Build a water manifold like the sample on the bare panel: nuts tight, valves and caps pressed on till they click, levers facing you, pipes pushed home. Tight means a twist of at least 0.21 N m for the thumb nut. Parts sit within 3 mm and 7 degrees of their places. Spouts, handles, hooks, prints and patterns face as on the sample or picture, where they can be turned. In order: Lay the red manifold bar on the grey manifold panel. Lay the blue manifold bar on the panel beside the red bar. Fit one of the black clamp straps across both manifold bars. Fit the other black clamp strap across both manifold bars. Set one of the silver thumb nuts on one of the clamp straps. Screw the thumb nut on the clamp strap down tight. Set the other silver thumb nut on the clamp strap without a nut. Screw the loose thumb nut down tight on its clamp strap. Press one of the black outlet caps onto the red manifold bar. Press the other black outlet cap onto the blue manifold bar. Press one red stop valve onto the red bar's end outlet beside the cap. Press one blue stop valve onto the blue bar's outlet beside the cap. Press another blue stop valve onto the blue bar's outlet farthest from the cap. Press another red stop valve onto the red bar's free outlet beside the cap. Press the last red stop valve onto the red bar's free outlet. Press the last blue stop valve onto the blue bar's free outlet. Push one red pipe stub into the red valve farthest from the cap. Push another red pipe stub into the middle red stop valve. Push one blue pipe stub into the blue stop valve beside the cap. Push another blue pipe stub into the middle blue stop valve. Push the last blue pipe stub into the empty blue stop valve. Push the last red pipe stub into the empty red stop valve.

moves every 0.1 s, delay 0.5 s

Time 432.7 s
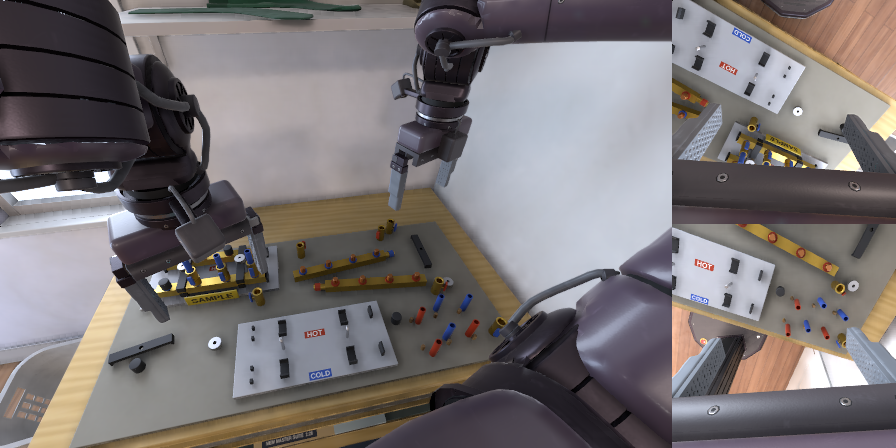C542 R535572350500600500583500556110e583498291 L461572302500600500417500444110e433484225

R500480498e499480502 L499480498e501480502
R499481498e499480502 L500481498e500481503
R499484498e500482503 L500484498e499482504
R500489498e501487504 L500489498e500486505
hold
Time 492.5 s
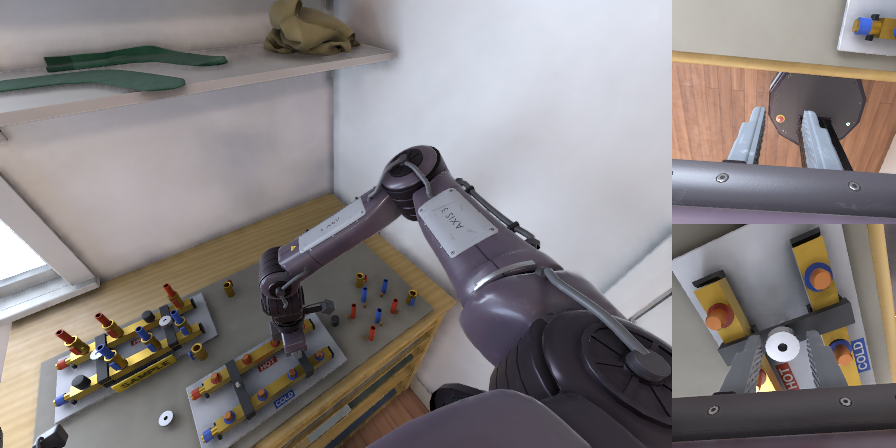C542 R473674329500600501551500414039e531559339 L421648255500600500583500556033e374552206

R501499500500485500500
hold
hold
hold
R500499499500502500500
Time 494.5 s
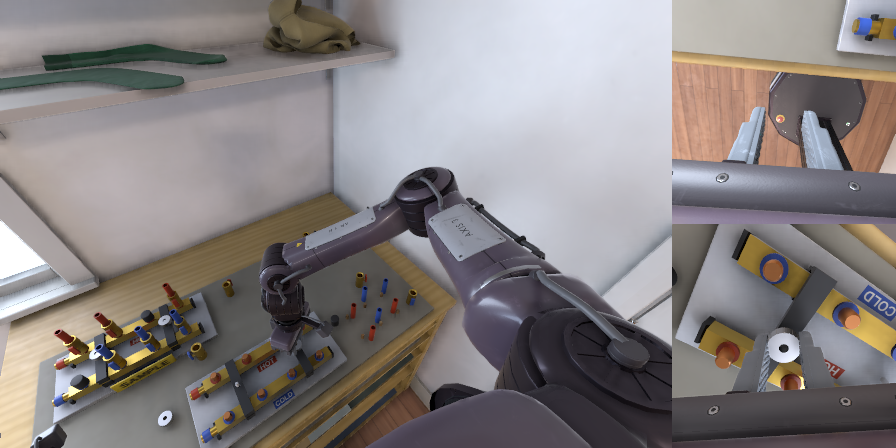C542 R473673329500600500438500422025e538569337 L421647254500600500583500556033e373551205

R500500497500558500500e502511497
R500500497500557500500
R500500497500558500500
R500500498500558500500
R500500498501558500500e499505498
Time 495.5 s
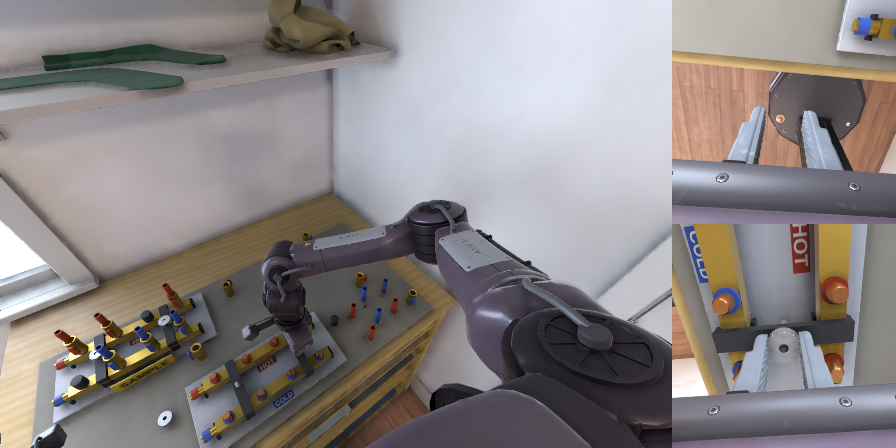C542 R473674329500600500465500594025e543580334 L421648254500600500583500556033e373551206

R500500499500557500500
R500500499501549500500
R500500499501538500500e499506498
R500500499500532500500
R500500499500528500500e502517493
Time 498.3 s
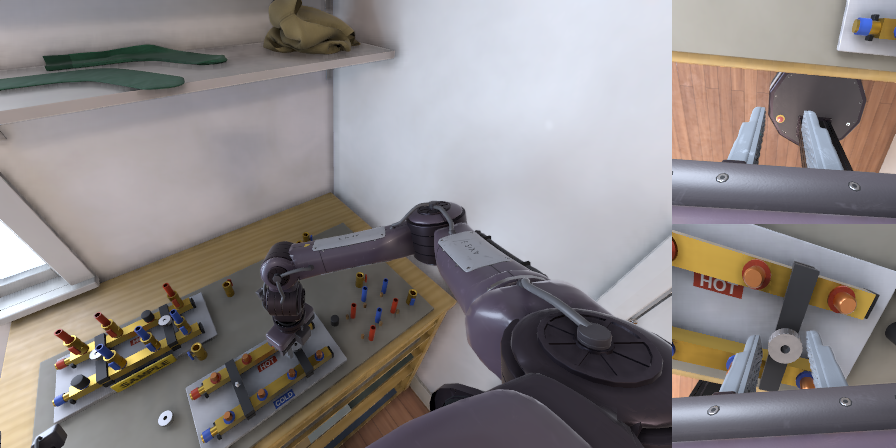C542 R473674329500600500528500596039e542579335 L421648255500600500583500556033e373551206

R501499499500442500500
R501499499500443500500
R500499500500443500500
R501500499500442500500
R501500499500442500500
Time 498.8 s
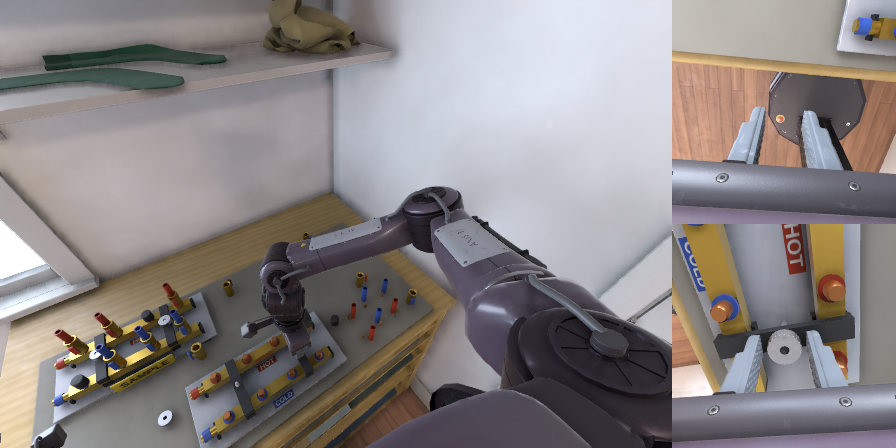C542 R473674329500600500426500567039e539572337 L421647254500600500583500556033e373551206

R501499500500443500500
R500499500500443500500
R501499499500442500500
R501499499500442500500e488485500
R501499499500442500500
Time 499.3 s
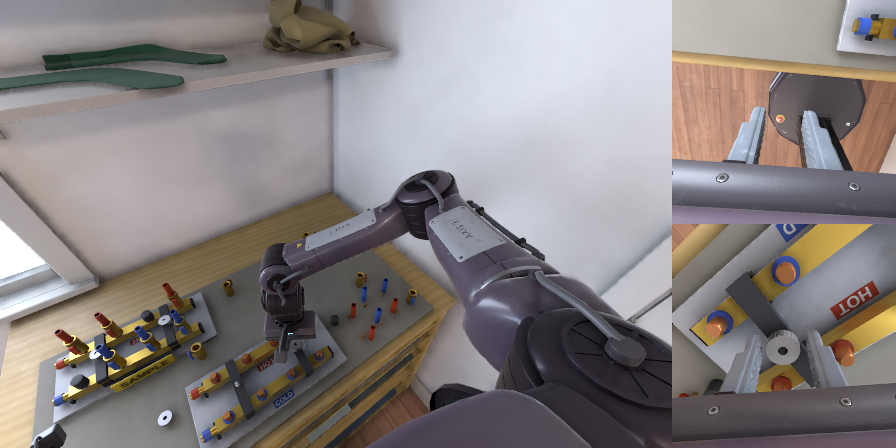C542 R473674329500600500403500474039e536566338 L421647254500600500583500556033e373551206

R501499499500442500500e494491500
R501499500500442500500e499498500
R501499500500443500500e500501500
R501499500500443500500e496500499
R501500499500442499500
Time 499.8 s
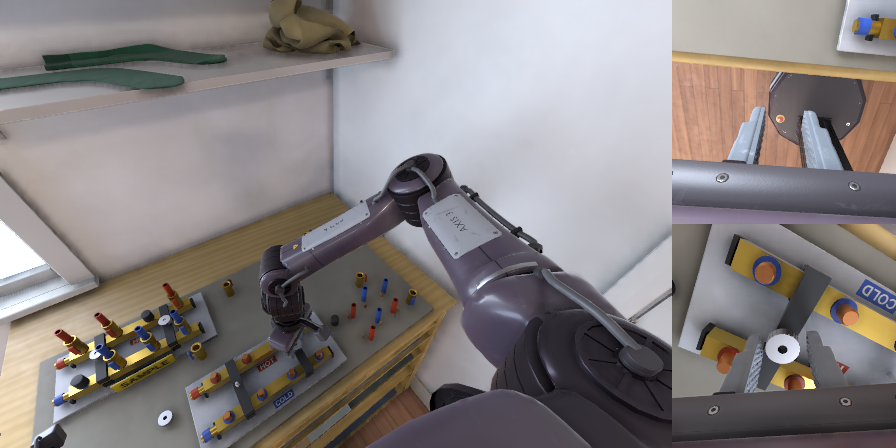C542 R473674329500600500491501400039e531559338 L421648254500600500583500556033e373551206

R500500499500442500500
R501500499500446500460
R501499499500467500500
R501499499500489500500
hold
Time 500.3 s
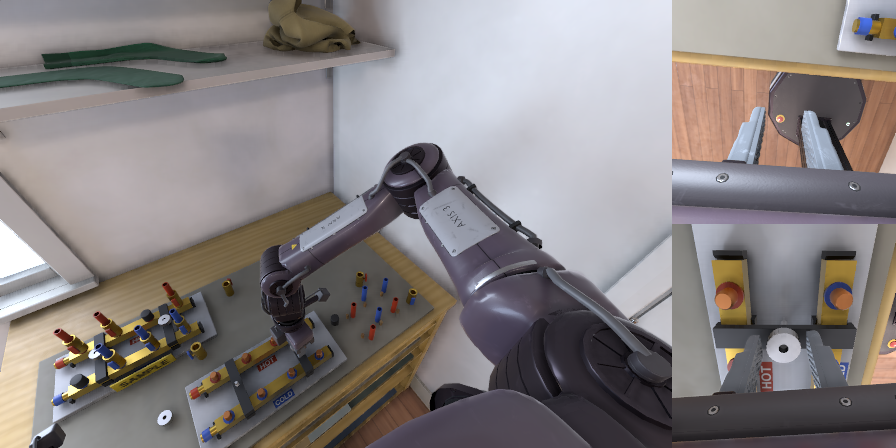C542 R473674329500600501579500438039e530557338 L421648255500600500583500556033e373551206

hold
hold
R500499500500504500500
R500499500500525500500
R500499500500547501500
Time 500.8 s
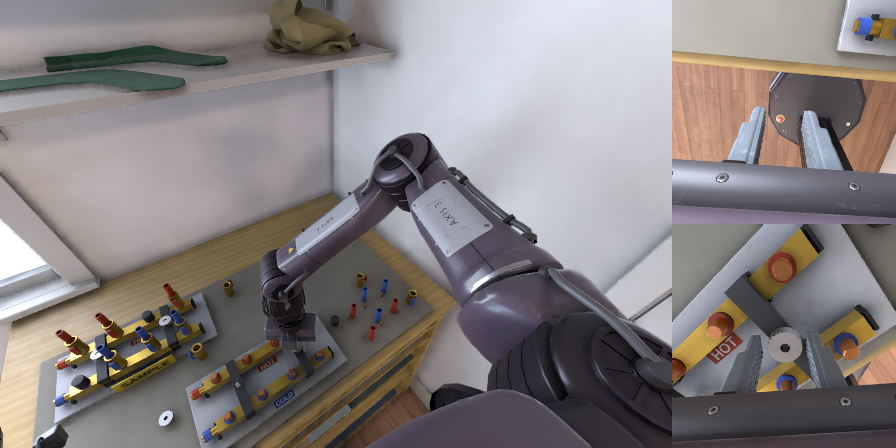C542 R474674329500600501600500497027e527554338 L421648254500600500583500556033e374552206

R501499500500556501500
R501499500500557500500
R501499500500558500500
R501499499500558501500
R502499499500558501500e508511500
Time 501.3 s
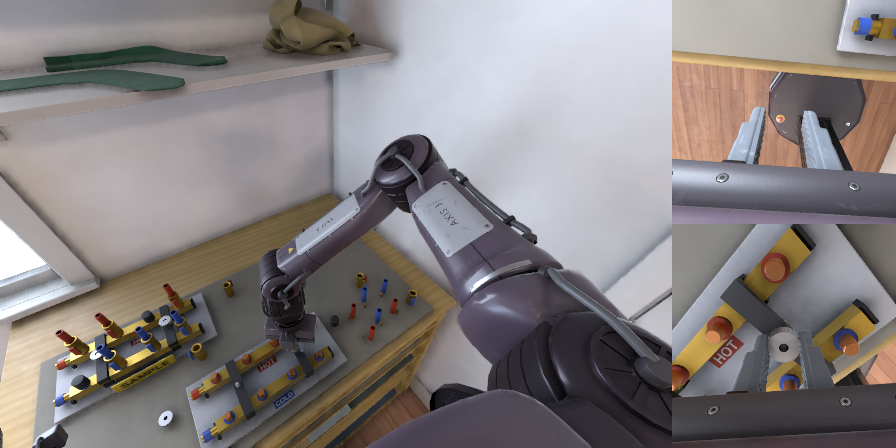C542 R473674329500600500596500471025e529557338 L421648255500600500583500556033e374552206

R502499499500558500500
R502499498501558500500
R502499498501558500500
R502500498500557500500
R502500497500557500500
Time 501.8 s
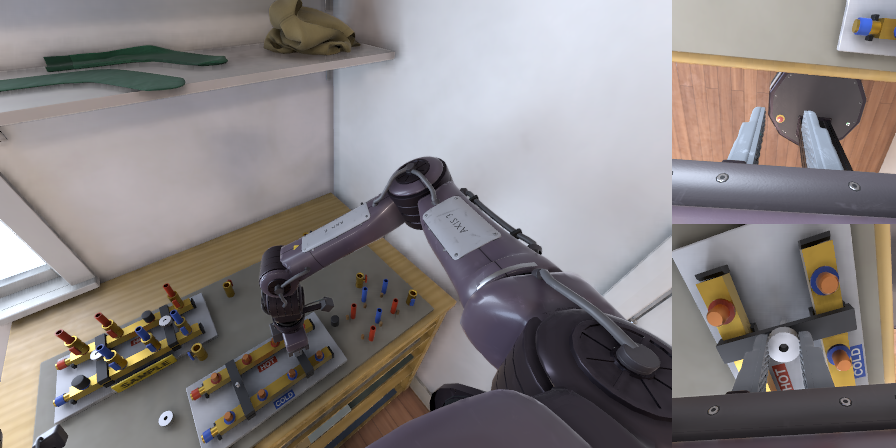C542 R473674329500600500517500401025e535564338 L421648254500600500583500556033e374552206

R501500497500558500500
R501500497500558500500e502511497
R501500497501558500500
R501500497501558500500
R500500497500558500500
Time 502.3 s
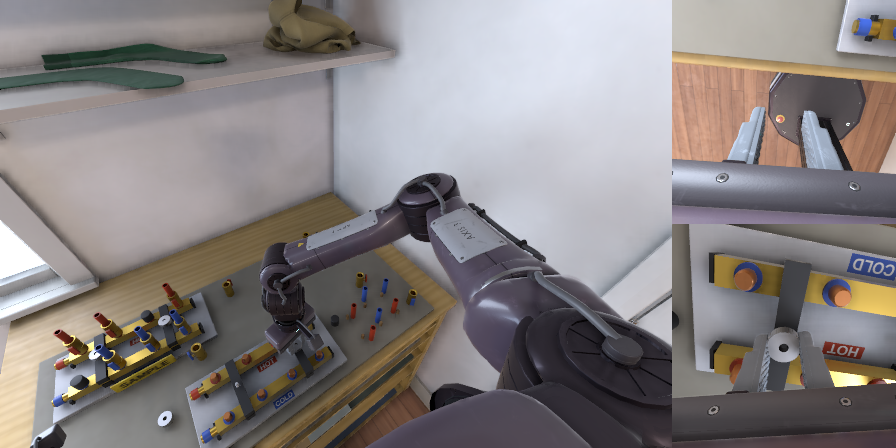C542 R473674329500600500413500450025e539572337 L421647254500600500583500556033e374551205

R500500497500557500500
R500500497500557500500e500509497
R499500497500558500500e498503499
R499500498500558501500e497501500
R499500498500558501500e498503499
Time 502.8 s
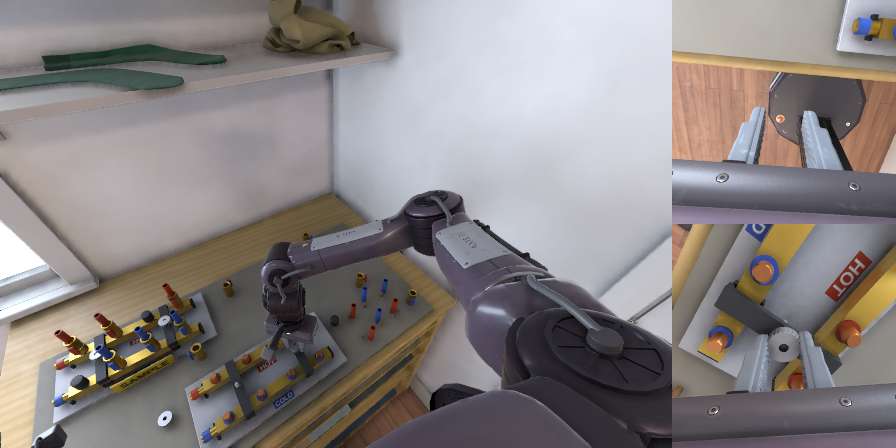C542 R474674329500600500417500556025e542578335 L421648254500600500583500556033e373551206

R499500498500558501500e497500500
R499500499501558501500e497500500
R499500499501558500500e497500500
R499500499501557500500
R499500500501550500500
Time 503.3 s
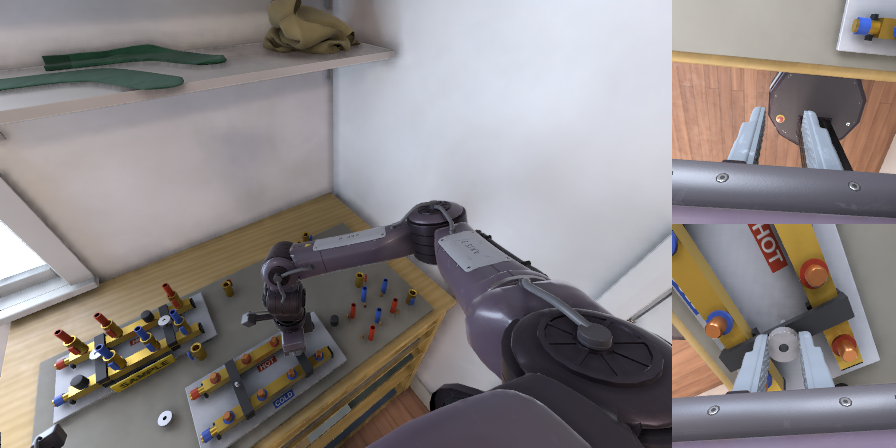C542 R474674329500600500513500599025e543581334 L421647255500600500583500556033e373551206

R499500500501542500500
R500500500501536500500e502514494
R500500500501522500500
Re499508496
R500500500501501500500
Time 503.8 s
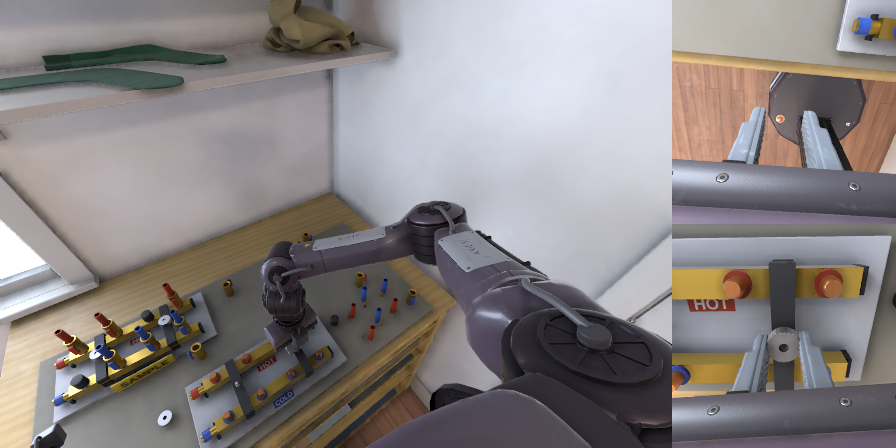C542 R473674329500600500593500538025e543582334 L421647255500600500583500556033e373551206

hold
R500500500501500500514
hold
hold
hold
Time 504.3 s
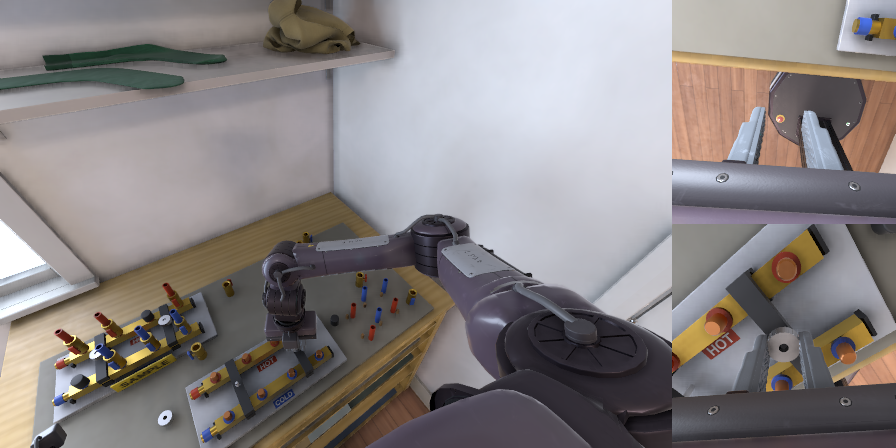C542 R473674329500600499600500504025e544587332 L421647255500600500583500556033e373551206

hold
hold
R501499499500495500500 L501499500500499500511
R501499499500475500500 L499499504500494500500
R501499499500454500500e494483508 L495500511500486500500
R501499499500445500500 L489500523500471500500
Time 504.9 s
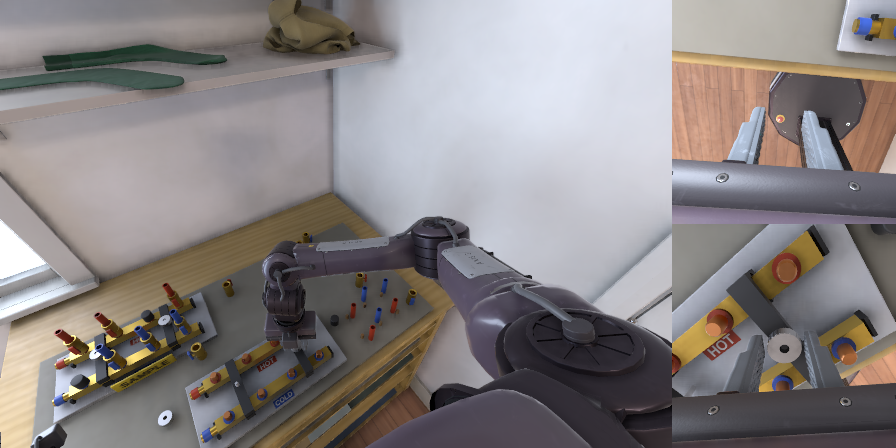C542 R473674329500600500600500503039e544587331 L421648255500600500583500556033e373551206

R501499500500444500500 L484502533500458500500
R501500499500443500500e494489504 L483512538500452500500e503506525
R501499500500442500500e497492503 L483524539501450500500e505512529
R501499500500443500500e494488504 L482535539501451500500e507520530
R501500499500443500500 L482542538500451500500
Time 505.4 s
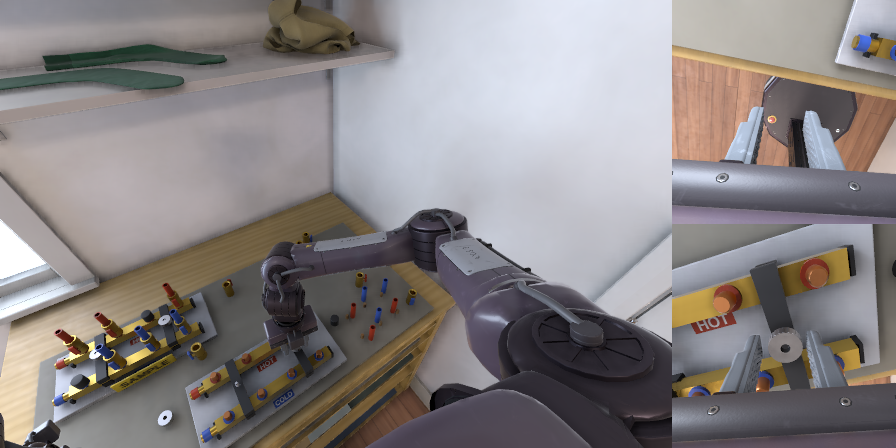C542 R473674329500600500581500558039e543582334 L418648261500600500567500575044e374552209

R500499499500443500500 L482545538500451501500
R501499498500443500500 L483543536501454501500
R501499499500443500500e492487503 L488531526501466501500
R501499499500442500500 L493518515501479501500
R501498499500443500500 L498507506501490500500
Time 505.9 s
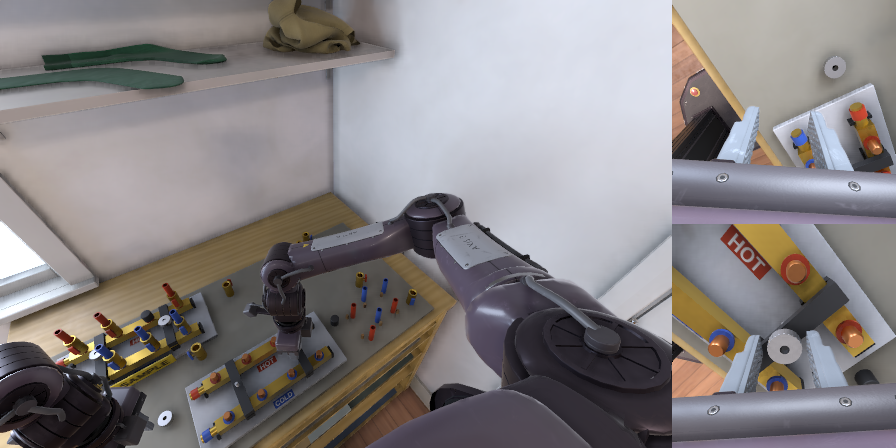C542 R473674329500600500475500597039e541576336 L407665284501600499470501595044e377560224

R501499499500443500500 L500501500
R500499499500443500500
R500499499500443500500
R501500499500443500500
R501500500500443500500
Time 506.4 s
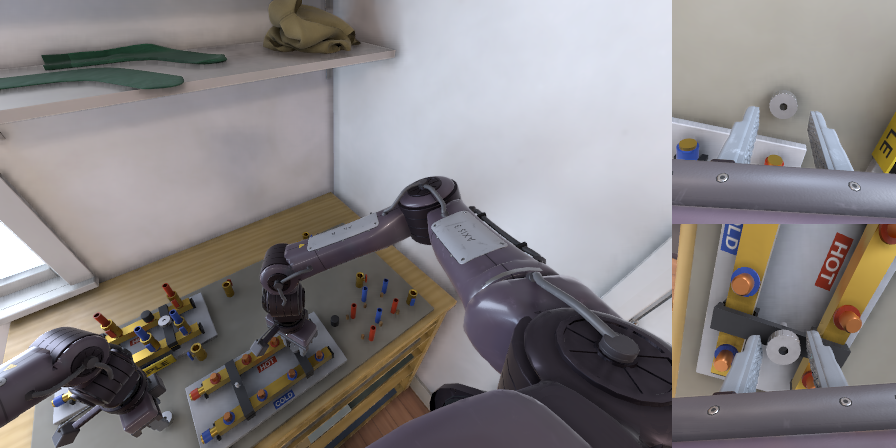C542 R474674328500600500405500532039e538570337 L402678295500600500431500572044e383571233

R500499499500443500500
R501499499500443500500
R501499499500442500500
R500499499500442500500e495492500
R501499499500443500500e498496500
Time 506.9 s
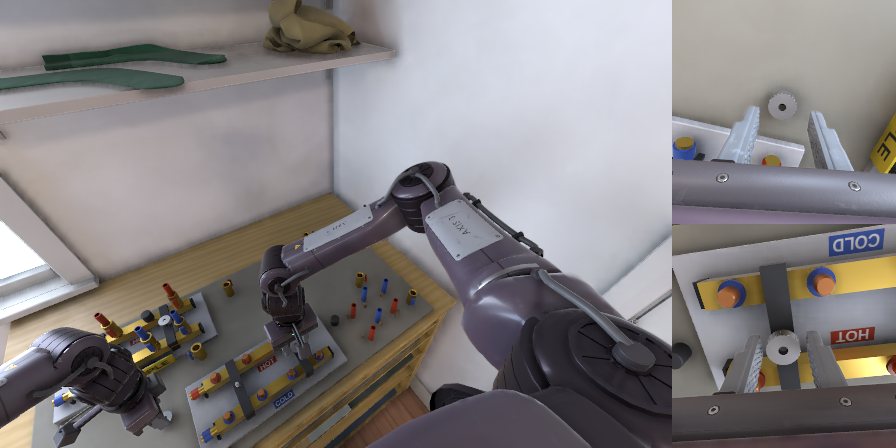C542 R473674329501600500436500423039e534564338 L402678295500600500431500572044e383571233

R502499499500443500500e500500500
R501499500500443500500e500501500
R501500499500443500500e497501499 Le502498505
R500499499500443500500
R500499499500447500460
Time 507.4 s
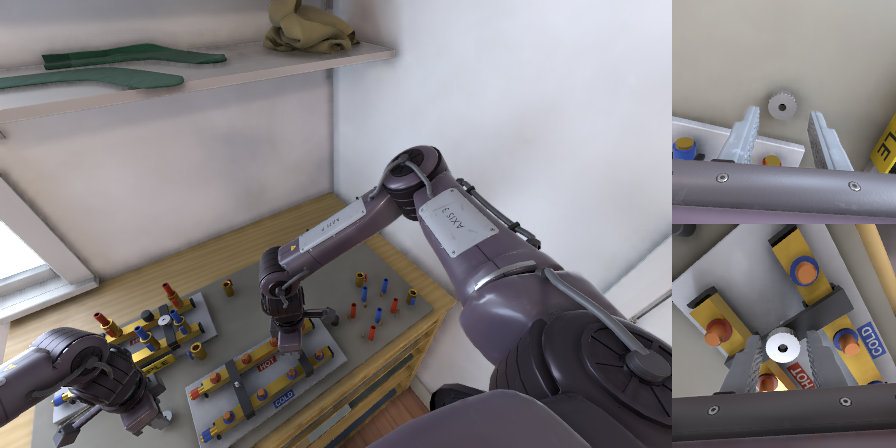C542 R474674329500600500540500408039e531558338 L403677295500600500431500572044e383571233

R501500499500467500500
hold
hold
R501499500500500500500
hold
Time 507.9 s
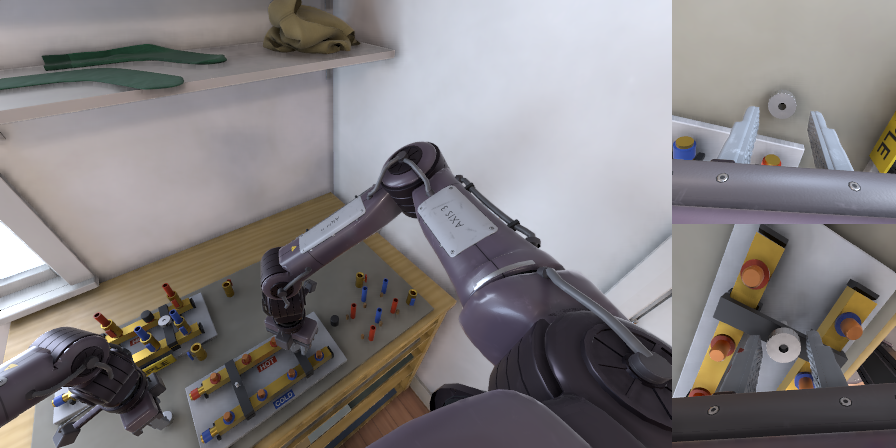C542 R473674329500600500599500486039e529556338 L402678295500600500431500572044e383571233

R500499500500504500500
R500499499500525500500
R500499499500546500500
R501499499500555500500
R501499499500557500500
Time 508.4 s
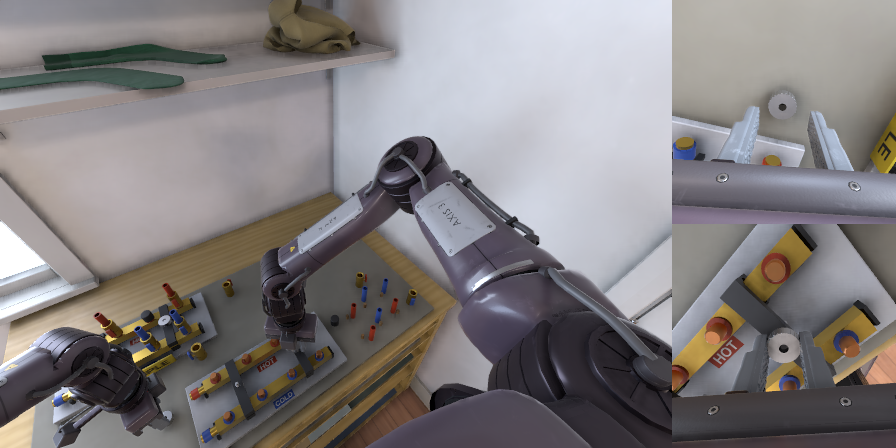C542 R473674329500600500599500489026e529555338 L403678295500600500431500572044e383571233

R501499499500557500500
R501499499500557500500
R501499499500557500500
R501499499500557500500
R501499498500557500500
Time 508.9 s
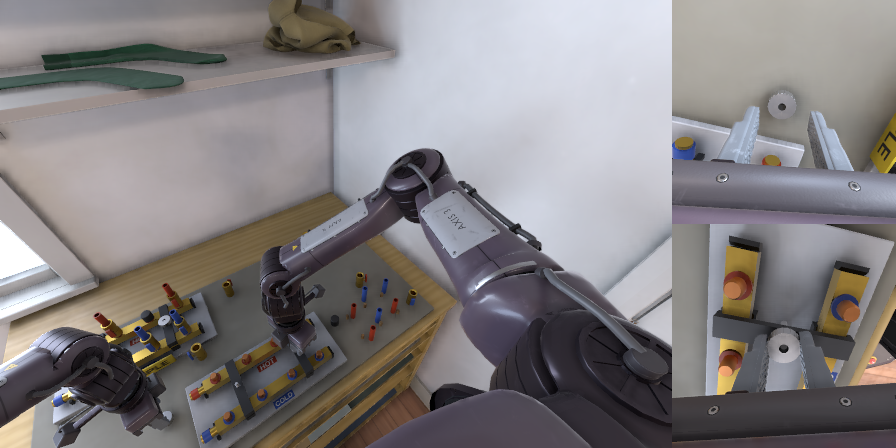C542 R473674328500600500562500421026e533561338 L403678295500600500431500572044e383571233

R501499498500557500500e503511498
R501499498500557500500
R501499498501557500500
R501499498501557500500
R501499498500557500500
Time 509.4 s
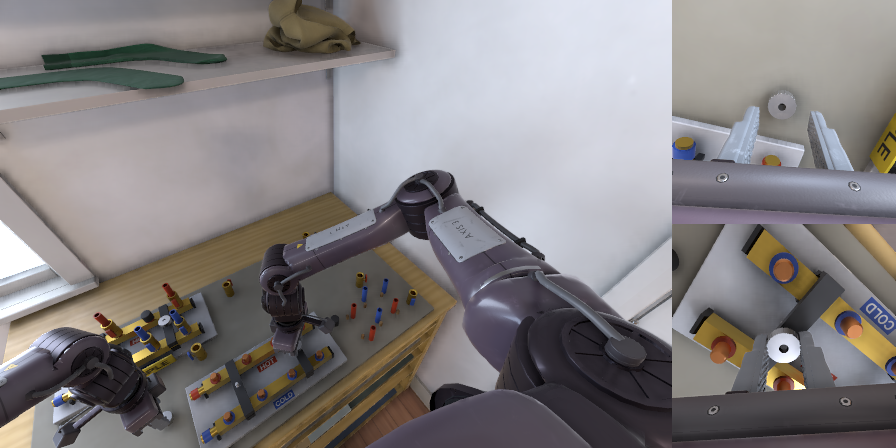C542 R473674329500600500458500409026e538570337 L403678294500600500431500572044e383571233

R501499498500557500500
R500499498500557500500e500509497
R500499498500557500500
R500499498500557500500
R500499498501557500500e499506498
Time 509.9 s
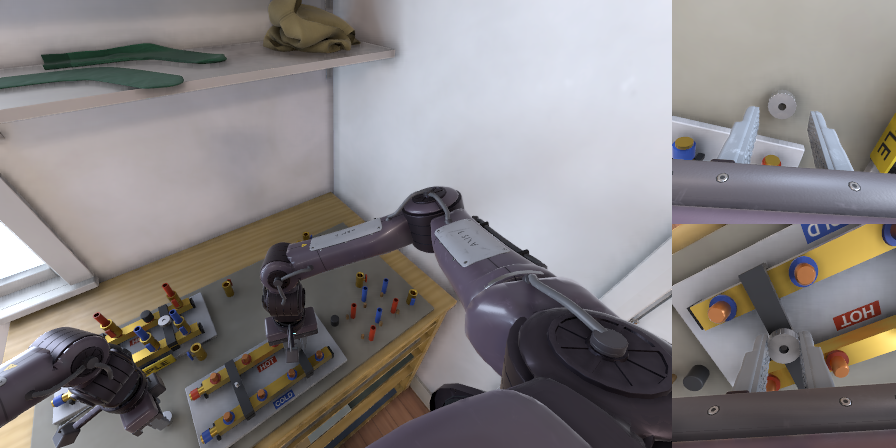C542 R474674329500600500400500506025e541576335 L403677294500600500431500572044e383571233

R500499498501557500500e497500500
R500499498501557500500
R500499498501557500500e497500500
R500499498501557500500e497498501
R500499499501557500500e497497501
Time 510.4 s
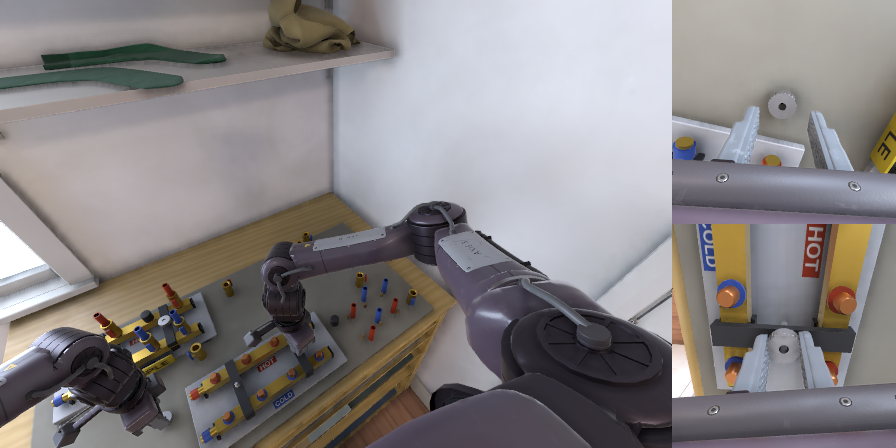C542 R473674329500600500450500587025e543581334 L402677295500600500431500572044e383571233

R500499499501557500500
R500499499501553500500
R500499499501533500500e499503499
R500499499501511500500
hold
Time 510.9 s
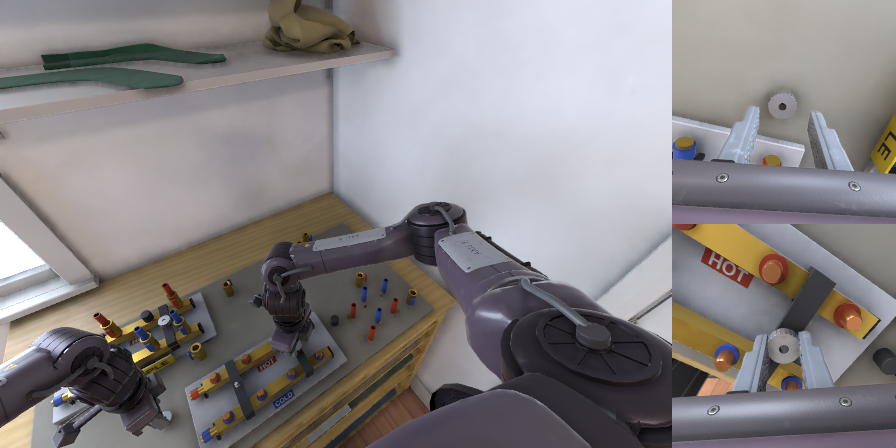C542 R473674329500600500554500584025e543581334 L402677295500600500431500572044e383571233

hold
R500499499500500500514
hold
hold
hold
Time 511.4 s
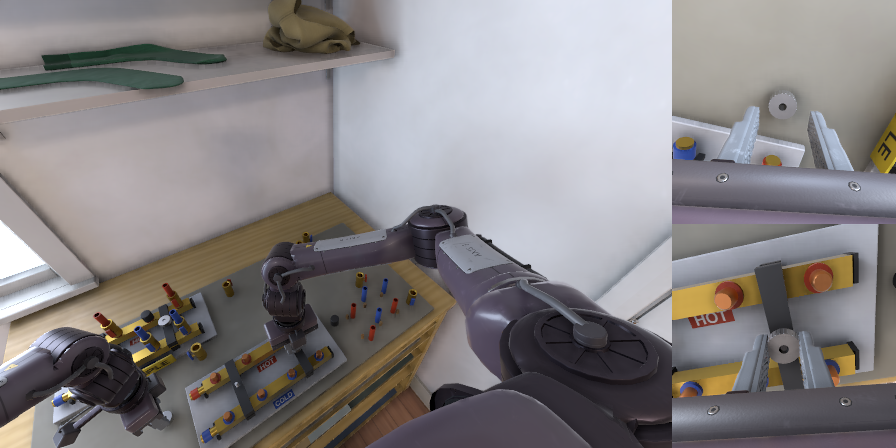C542 R473674329500600500588500547025e543582333 L402678295500600500431500572044e383571233

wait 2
R501500499500496500500 L500500499
R501500499500476500500 L501503499
R501499499500454500500 L501507498
R501499499500445500500 L501514498
R500499499500443500500 L501520498
R501499499500443500500e493488504 L501516499
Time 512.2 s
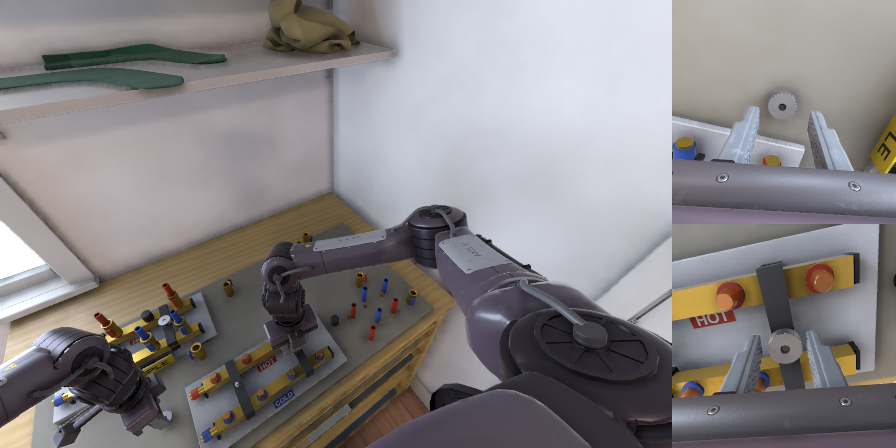C542 R473674329500600500587500549039e543582334 L402678295500600500431500572044e383571233

R501499500500443500500 L501509499500500501460
R501499500500443500500 L500504499500500501460
R501500499500444500500e492488503 L501501499500500500460
R500499499500443500500 L501499499501500500463
R500499499500443500500
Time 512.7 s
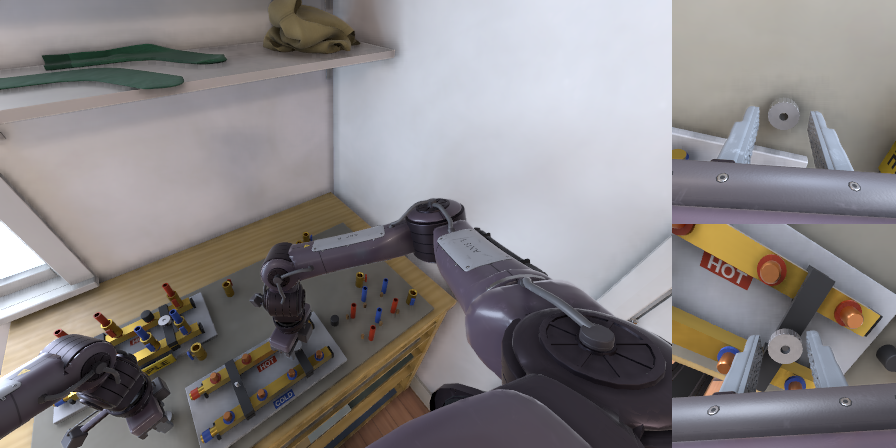C542 R473674328500600500506500600039e541577335 L403685294501600500431500572044e385575235

R501499498500443500500 L500499498500500500500
R501499499500443500500e491488502
R501499499500443500500
R501499500500443500500
R500499499500444500500e489486501
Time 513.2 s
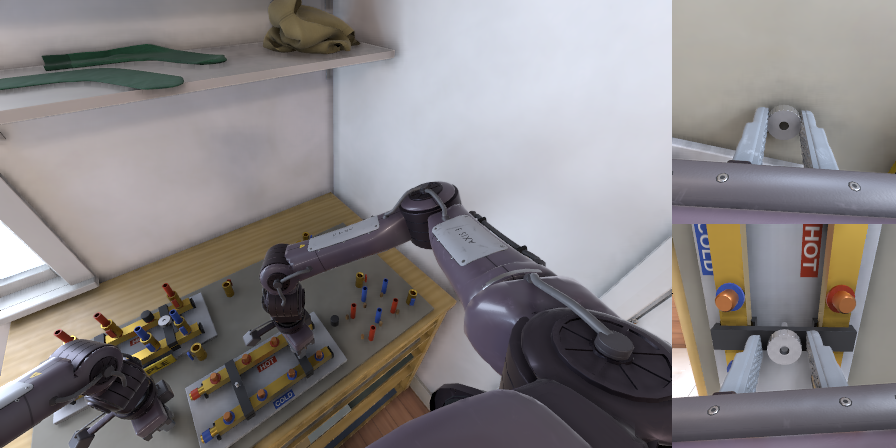C542 R473674329500600500421500561039e538571337 L403687294500600500431499572027e385576235

R500499499500444500500
R501499499500443500500
R501500499500447500460e490485500
R501499499500467500500
hold
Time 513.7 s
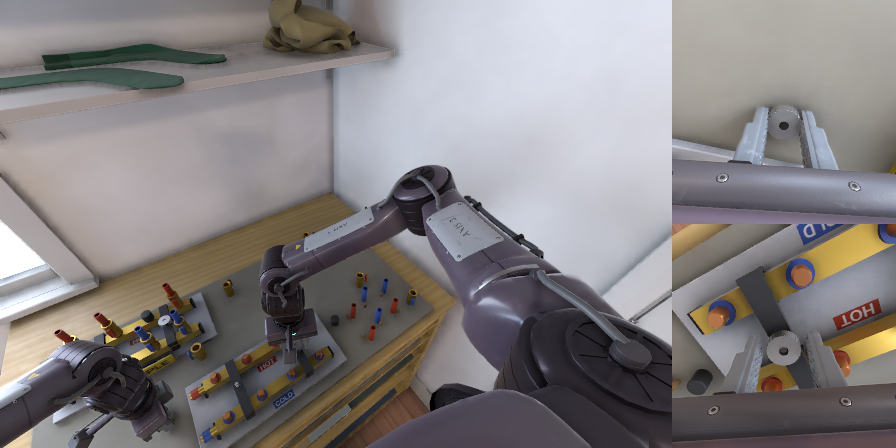C542 R473674329501600500409501457039e534564338 L403687294500600500431500572027e385576235

R500499499
R501500499500500500500
hold
hold
hold
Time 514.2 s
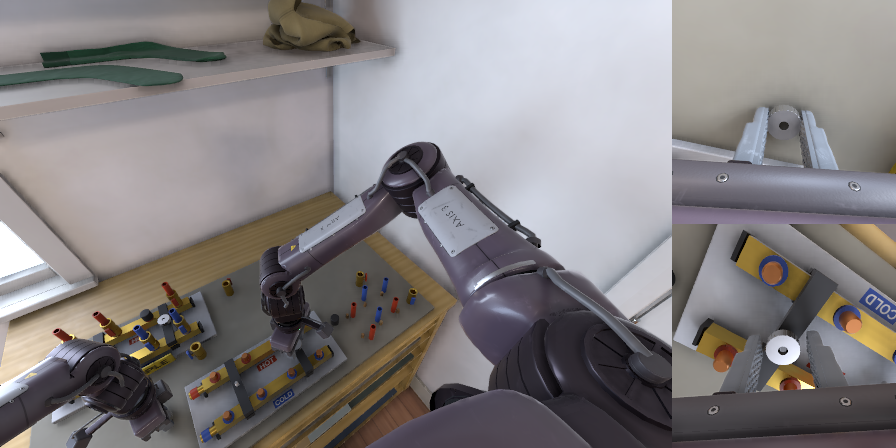C542 R473673329500600501471501404039e531556338 L403685294500600500431500572027e385575234

R501500498499504501500
R501500498499522501500
R501500498500541500500
R500500498500550500500
R500500498500552501500
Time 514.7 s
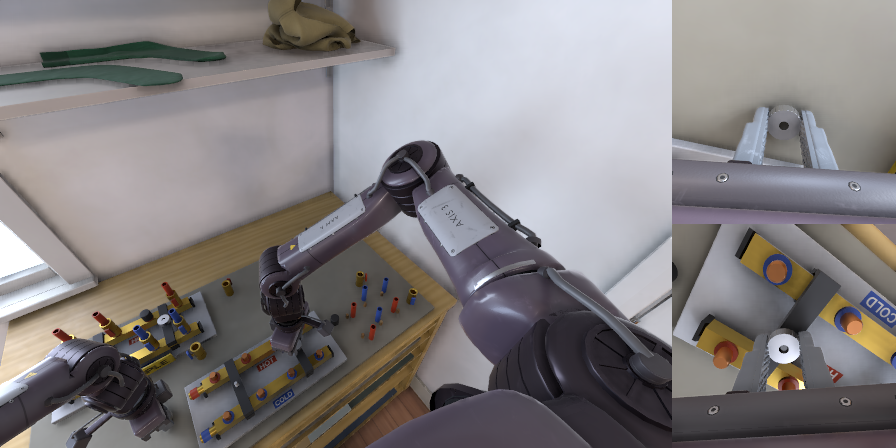C542 R473673329500600501470501405025e531557338 L403685294500600500431500572027e385575234

R500500498500552501500e507511499
R500500498500552501500
R500500498500552501500
R500500498500552501500
R500500498500551501500
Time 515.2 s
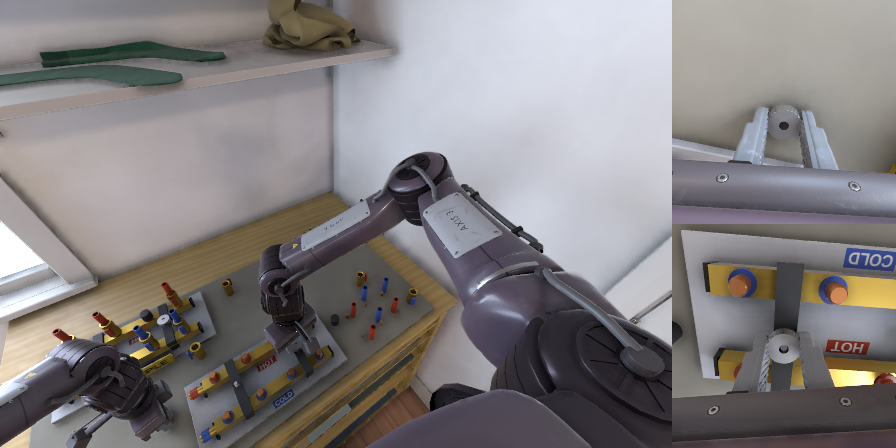C542 R473673329500600500415501447025e534563338 L403685294500600500431500572027e384575234

R500500498500548501500
R500500498500530501500
R500500498500511501500
hold
hold
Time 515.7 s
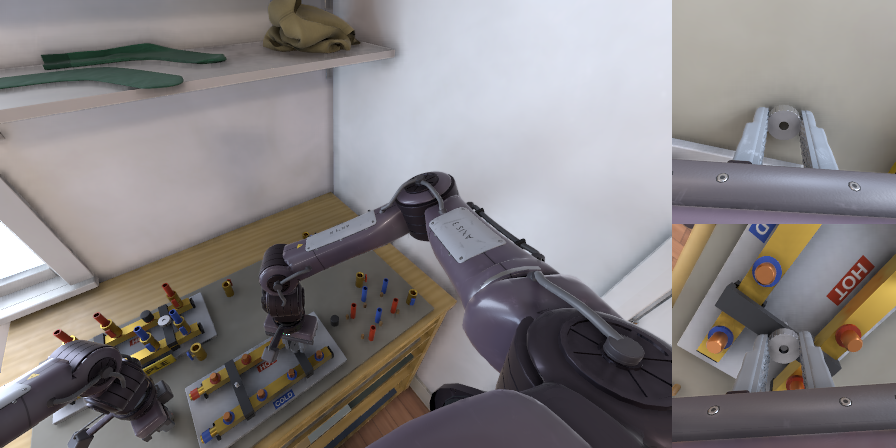C542 R473674329501600500409501540025e538570337 L403687294500600500431500572027e385575234

R500500498501522501500e499503499
R500500498501544501500
R500499498500551501500
R500499498500552501500
R500499498500553500500e501509497
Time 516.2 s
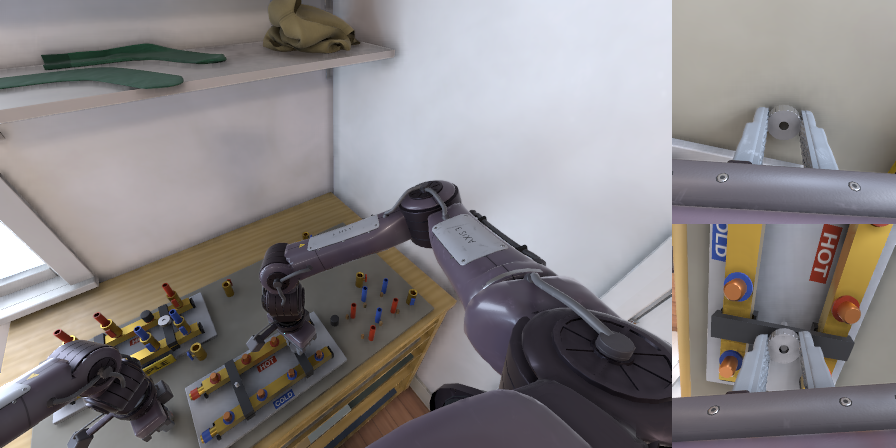C542 R473674329501600500422501563025e539572337 L403686294500600500431500572027e385575234

R500499498500553500500
R500499498500554500500
R500499498500555500500
R501499498500555500500
R500500498500551501500e501508497
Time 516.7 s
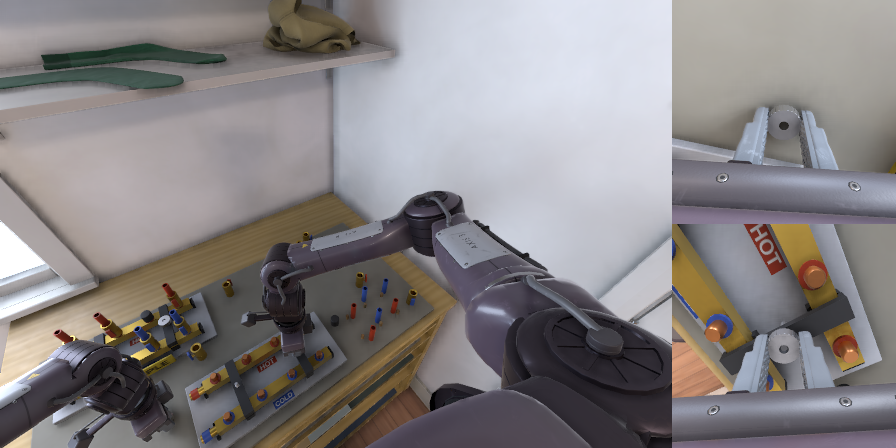C542 R473674328500600500501500600025e541577335 L403687294500600500431500572027e385576234

R500500499500532501500
R500499499500511500500
hold
hold
R500499500500502500514 L500493499
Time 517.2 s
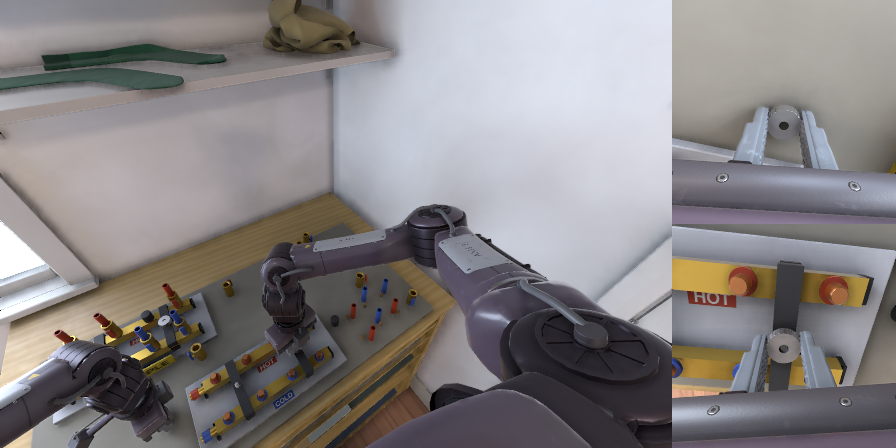C542 R473674329500600500583500556026e543582333 L403687294500600500431500572027e385576235

L501484499
L503469500500497500500
L508457502500492500500
L521453507500479500500e499485506
R501499499 L535457512500465500500e505490515
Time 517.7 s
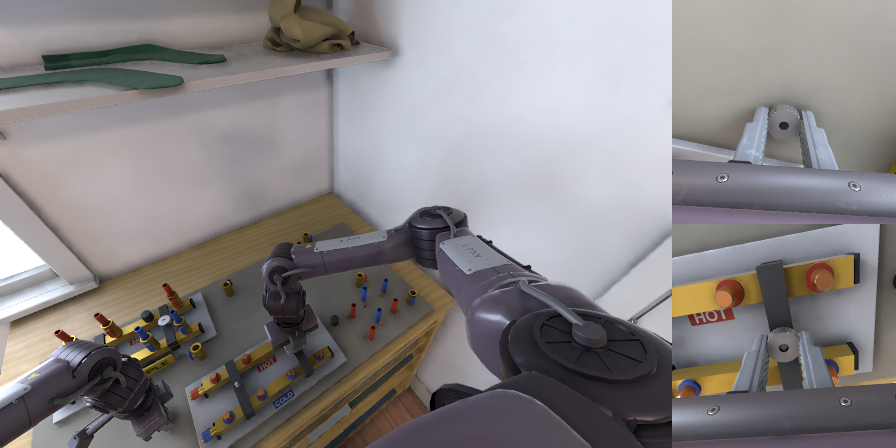C542 R473674328500600500587500549026e543583333 L403686294500600500431500572027e384575234

R502493499 L543471514499456500500
R503485501500498500500e499488505 L547485516499453500500e518503529
R510480510500487500500e504472510 L549494516500451499500e521495534
R520480519500474500500e514467510 L547500515501452500500e524491535
R530489527500461500500e523475505 L541508514500457500500e525502530
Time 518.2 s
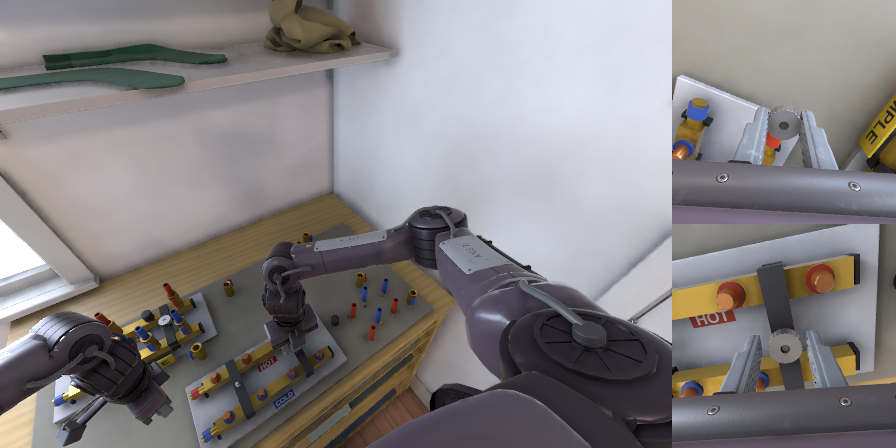C542 R473674329500600500588500548040e544583334 L412665298500600501412499547027e383568235

R536501533500453500500e527484501 L533515511500465499500e523514521
R537515534500451500500 L520516506501479499500
R534524533500453500500 L507513501501492500500
R525523524500464499500 L500507498
R516516514501477499500
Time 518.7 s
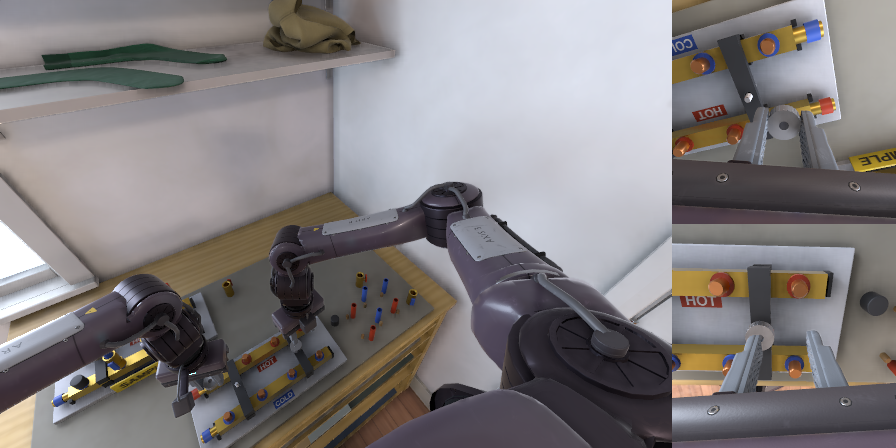C542 R481666337500600500564500577040e550570337 L436662306500600500408499462027e395567252

R508508506501489500500
hold
hold
hold
hold
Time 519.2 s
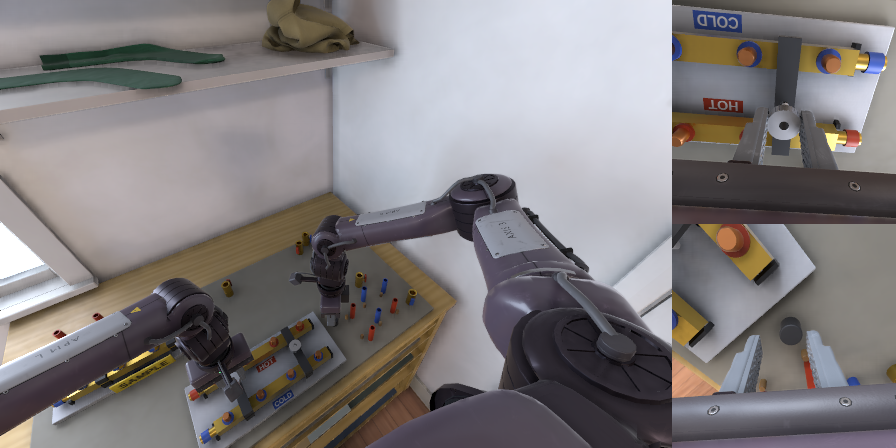C542 R497676351500600500496500600040e559569335 L441668307500600500417500444027e398572254

L500500499
L500503499
L500506499
L500509499
L500510498
L500508498
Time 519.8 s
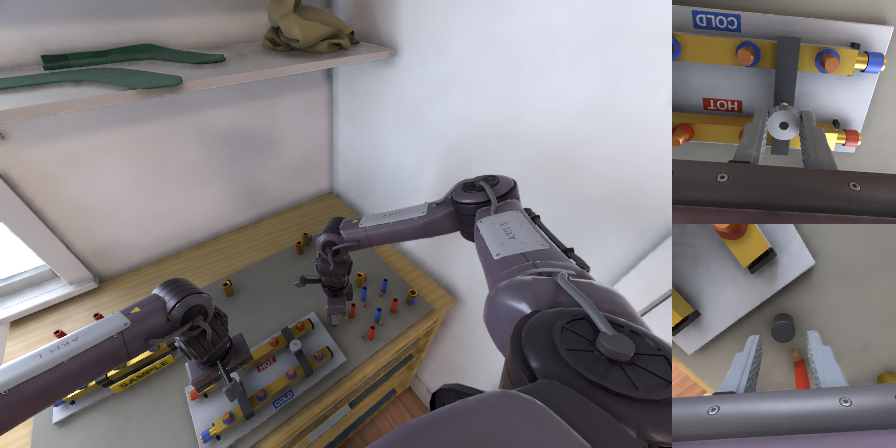C542 R498677352500600500494500600040e559569335 L441668308500600500417500445027e398572254

L500508499
hold
L500501500
hold
hold
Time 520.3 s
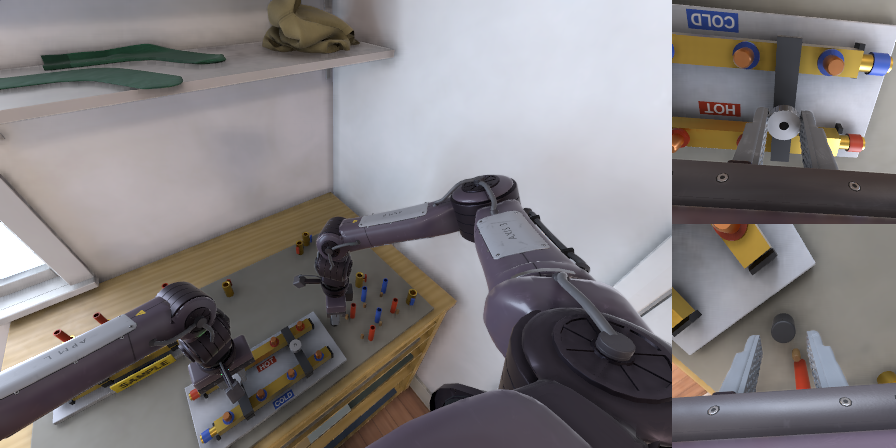C542 R498677353500600500494500600040e559569336 L441671308500600500417500445027e399574255

L500501500500524500500
L500501500500549500500e503487507
L500501500500558500500
R500500499 L500501500500558500500e505483509
L500501500500559500500
L500501500500559500500e508482511
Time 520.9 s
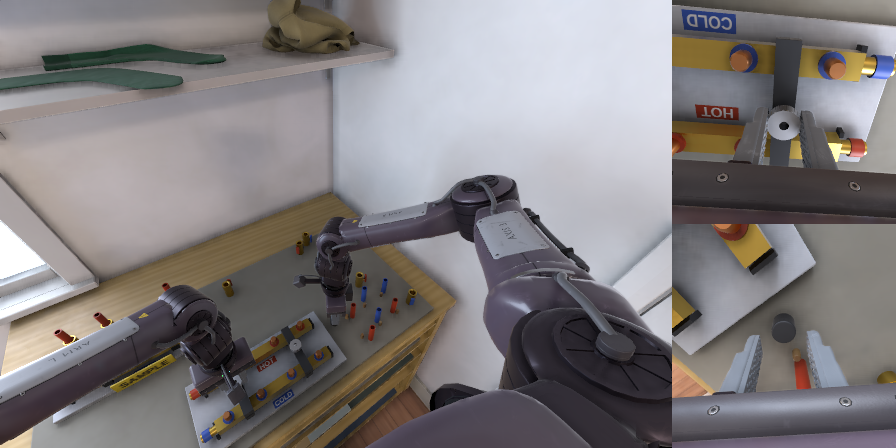C542 R498677353500600500494500600040e559569336 L441673308500600500410500457027e400574255

L500501500500558500500
L500501500501559500500
L500501500501559500500e510480509
L500501500500558500500
L500501500500558500500e510488508
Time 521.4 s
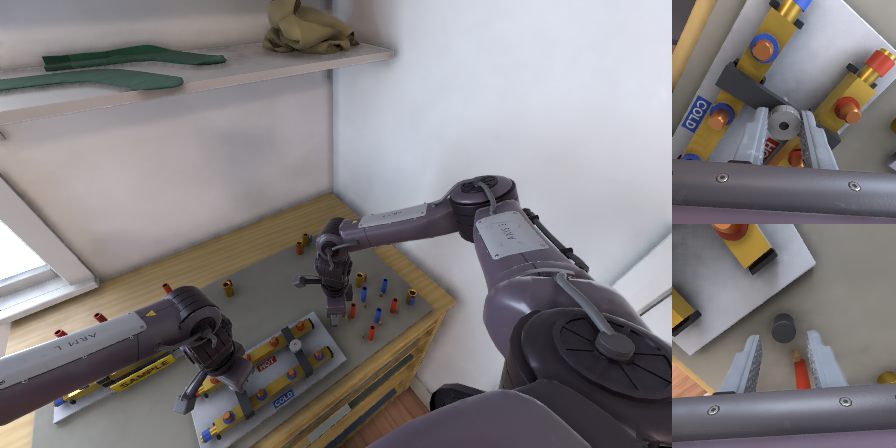C542 R498677353500600500494500600040e559569336 L441673308500600500428500570027e402564260

L500501500500559500500e505497504
L500501500500558500500e504499503
L500501500500559500500e503500503
L500501500500559500500e502502502
L500501500500558500500e501503501
